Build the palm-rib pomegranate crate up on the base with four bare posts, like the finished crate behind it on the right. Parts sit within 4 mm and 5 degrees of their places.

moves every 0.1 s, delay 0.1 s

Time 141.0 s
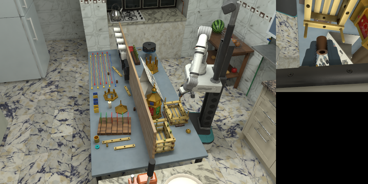C540 R589787588481590540411501455019e621670628

R523517453
R517525466500501501500
R511529479
R505525491
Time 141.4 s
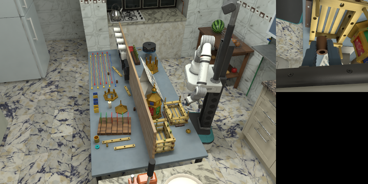C540 R599794568481589540410501456019e625682614

R501518497
R500509499
hold
hold
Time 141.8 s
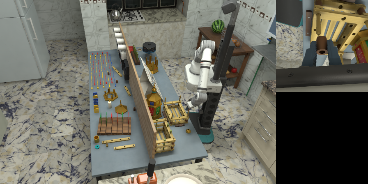C540 R600802566481589540410500456019e625687609

hold
R500501501
R501503501
R502504501
R503505501
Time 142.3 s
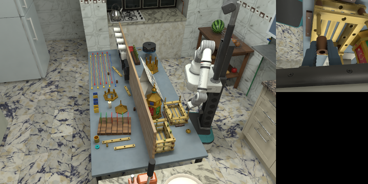C540 R600802566481590540410500456019e625687609

R502505501
R501506501
R500506500
R500505500
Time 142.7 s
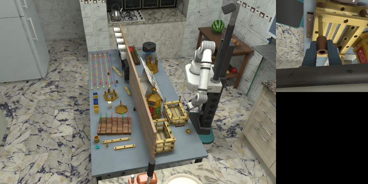C540 R601805566481590540410500456019e625688608

R500504500
R500505500499500501500
R500504500
hold
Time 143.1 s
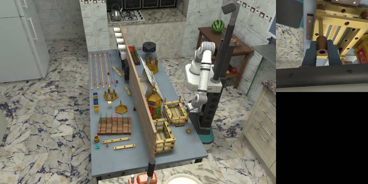C540 R601807566480590540410500456019e625689607

hold
hold
R500509500
R500519501
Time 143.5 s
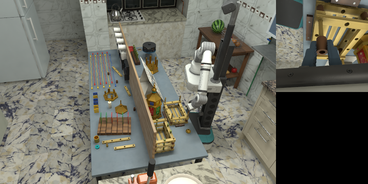C540 R601807566480590539410499456019e625689607

R500526501
R500527500
R500522500
R500516500
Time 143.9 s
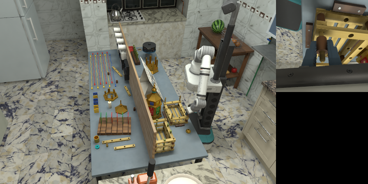C540 R601818566480590540410499456019e624695603

R500508500
hold
hold
R500500500500500500516
hold
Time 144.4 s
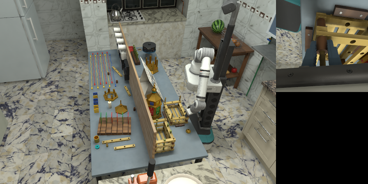C540 R601821566480590540410499456019e624698601

hold
hold
hold
hold
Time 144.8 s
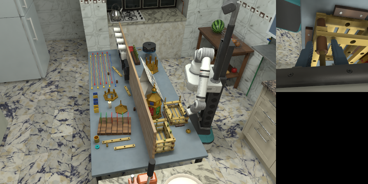C540 R601821566480590540410499456035e624698601

R500497500
R500487500
R500476500500500500497
R500466500
R499459501500499499500
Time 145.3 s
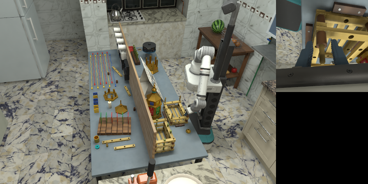C540 R601816566480590539410499456035e625695603

R494454506500493499500
R487452513499485499500
R477453523498475498500
R469455530497466497500
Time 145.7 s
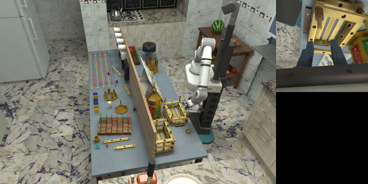C540 R598797569477590536416500446032e626681614

R466459534496461496500
R466463535497460495500
R468467533498461495500
R470469531499463496500
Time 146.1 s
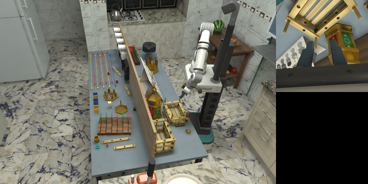C540 R584780583468593516456500410032e625663638

R474472529500466496500
R477475526500469496500
R478478524500472496500
R479479523501474497500
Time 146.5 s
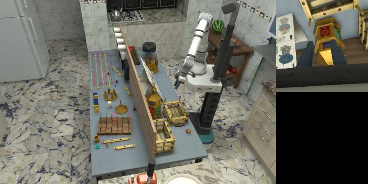C540 R573768595470596498505500400032e626654659

R480479523502474497500
R480479523502474497500
R480479524502474497500
R479478525502473497500
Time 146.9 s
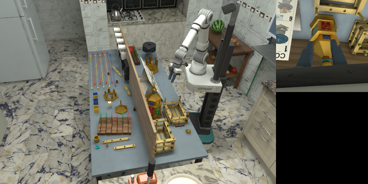C540 R564759605478597489543500410032e628652670

R478476527502472497500
R476475529503470497500
R473473533504469498500
R471471535504470498500
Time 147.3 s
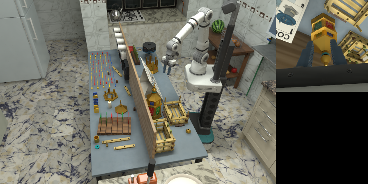C540 R554748617488598485575499434032e628651675

R473473533503476499500
R477477528502483499500
R484484519502491500500
R490490512501496500500
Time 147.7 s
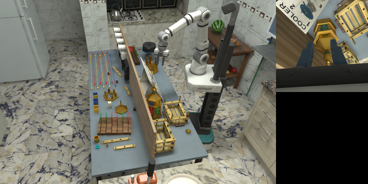C540 R543737631496599486594499465032e625651677

R495495506
hold
hold
hold
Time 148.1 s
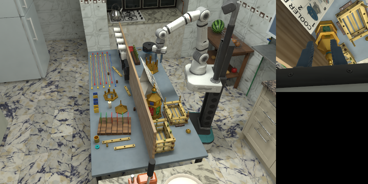C540 R540734634496599487595499468032e624652678

hold
R499499502
B500500499
B501500493
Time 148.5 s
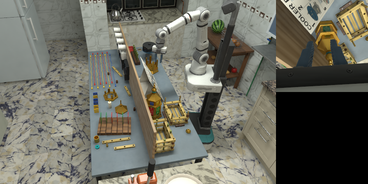C540 R540734634496599487595500468032e624652678

B502500484
B503500472
R499501501500501500500 B504500460
B504500450
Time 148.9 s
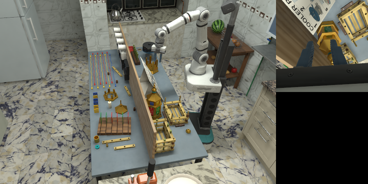C540 R538734637496599487594500466032e623652678

R500500501 B505499442
B506499435
B507498427
B508498420
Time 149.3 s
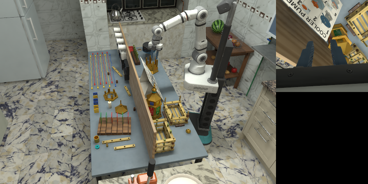C540 R531734650494599488589500455032e620652682

R500500500 B508497413
R500500501 B509497406
B509496400
B510495395
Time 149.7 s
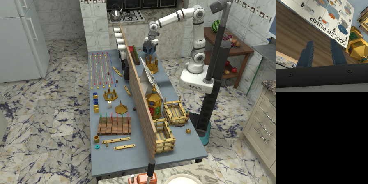C540 R524734673492599489580500441032e617652689

R500500501 B510494392
B509494392
B509493389
B512489393
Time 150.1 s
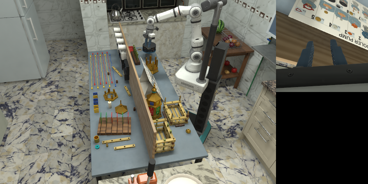C540 R520734706490599491563499423032e614652697

B512490395
B508493395
B510488399
B512483412
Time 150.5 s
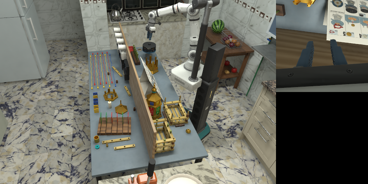C540 R525734742487599494539500408032e613652709

B507488415
B506486410
B508479425
B506480429
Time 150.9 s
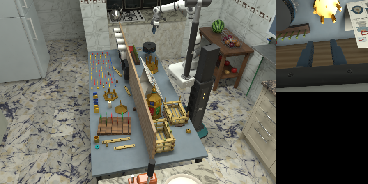C540 R538734774487599498513500401032e615652721

B503482424
B505477429
B507473441
B504477445
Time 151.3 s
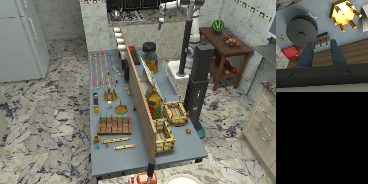C540 R556734799487599501492500400032e619652729

B504475444
R497499497 B506471457
R505501505 B505472461
B503472459
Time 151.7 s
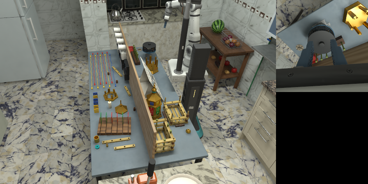C540 R571734814486599503477500403032e622652734

B504470463
B505469468
B505470473
B505470480
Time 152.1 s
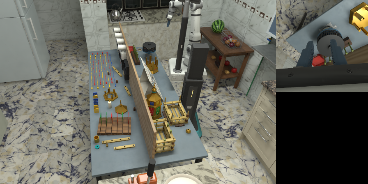C540 R580734819487599504469499405032e624652736

R498500498
B507469495
B510469497
B513469505
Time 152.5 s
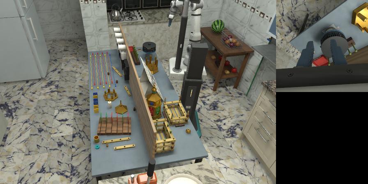C540 R584734821487599504466500406032e625652737

R499500501 B516470515
B519470519
B522470521
B525470523
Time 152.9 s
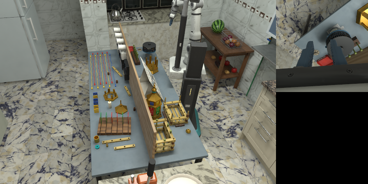C540 R587734827487599505464500407032e626652742

B528471525
B531471527
B533472530
B536473532
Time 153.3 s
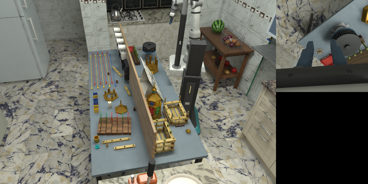C540 R588734837487599505464500407032e627652752

B539474535
B541475538
B543476539
B546477540
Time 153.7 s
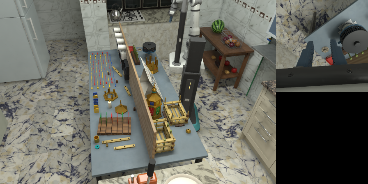C540 R588734852487599505464500407032e629652766

B548478541
R499501501 B550480542
B552481543
B554482544
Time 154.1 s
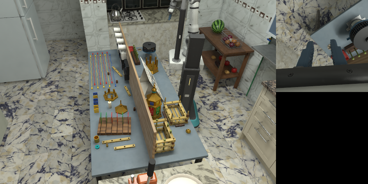C540 R588734868487599504466500406032e630652784

R500500500 B555484544
B557485544
B558487545
B558488545
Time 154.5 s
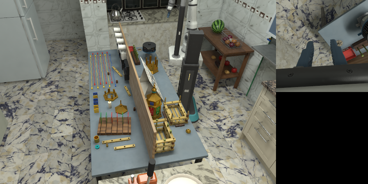C540 R586734888487599504468500405032e630652805

B558490545
B559491545
B559493546
R500500501500499500500 B559494546
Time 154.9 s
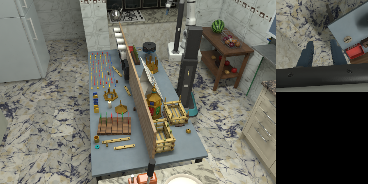C540 R584734910487599504471500404032e630652828

B558496546
B557497545
B557499543
B556500540
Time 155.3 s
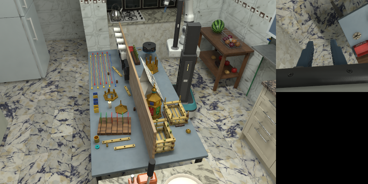C540 R580734932486599503476500403032e629652852

B555501537
B554502534
B553503531
B552504528
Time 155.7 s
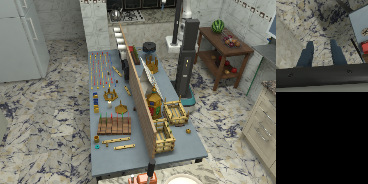C540 R573734953486599502481500402032e627652875

B550505525
B548505521
B547505516
R500500500 B545506512
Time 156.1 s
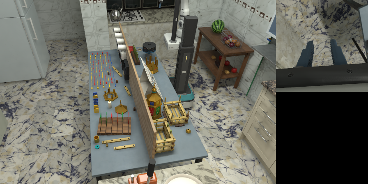C540 R566734971486599502486500401032e624652896

R500501501500501500500 B543506509
B540506504
B538506498
B536506495
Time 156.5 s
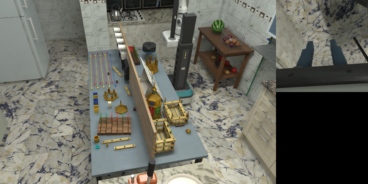C540 R559734986486599501490500401032e620652914

B534505493
B531505492
B528505492
B526505491
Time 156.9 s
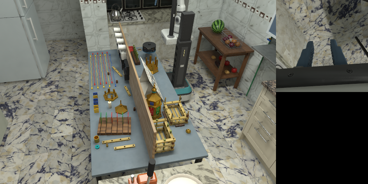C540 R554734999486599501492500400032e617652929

B523505491
B520505490
B517505492
B514505492
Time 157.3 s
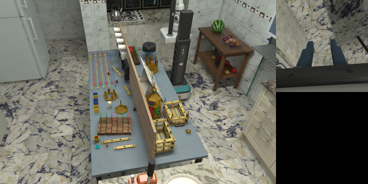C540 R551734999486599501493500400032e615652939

B511505493
B508505494
B505505494
R500499499
